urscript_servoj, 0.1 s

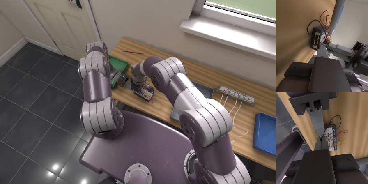R joints -52 54 28 64 0 34 -30, 348 186 66, 0 0 -100, 99 -13 0, 5. L joints 36 80 25 62 -137 -81 103, 351 216 43, -14 -94 -32, 0 -32 95, 0. Torso joints 790. Camera -4 28 845, 39 18 -90, 42 -91 0
servoj([-0.9142, 0.9434, 0.4897, 1.1109, -0.0004, 0.5948, -0.5283]) # right
rq_move(242) # right
servoj([0.6330, 1.3922, 0.4296, 1.0813, -2.3912, -1.4198, 1.7921]) # left
rq_move(255) # left
set_torso([0.790])

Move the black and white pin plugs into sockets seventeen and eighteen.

servoj([-0.9132, 0.9442, 0.4871, 1.1087, 0.0005, 0.5992, -0.5303]) # right
rq_move(255) # right
servoj([0.6275, 1.3945, 0.4337, 1.0817, -2.3919, -1.3896, 1.8029]) # left
set_torso([0.789])
